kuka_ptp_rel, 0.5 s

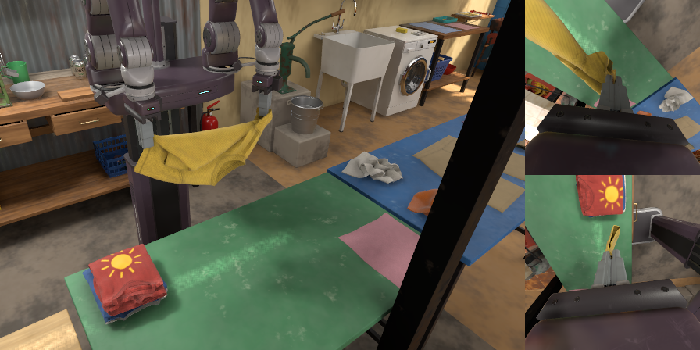R joints 4 19 0 134 0 27 -98, 349 -211 1242, 0 0 -100, -100 -7 0, 5. L joints -5 6 20 123 0 29 35, 349 165 1244, 1 0 -100, -50 87 0, 3. Torso joints 978. Base. Camera 1185 -501 1709, -65 53 -55, 60 80 6

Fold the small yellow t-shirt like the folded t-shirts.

R: PTP_REL {A1 1.93, A2 1.37, A3 0.73, A4 -0.49, A5 0.20, A6 -1.54, A7 -2.56}
R: GRIP(2.3)
L: PTP_REL {A1 -0.20, A2 0.96, A3 0.77, A4 -0.23, A5 -0.03, A6 -1.50, A7 0.23}
L: GRIP(0.0)
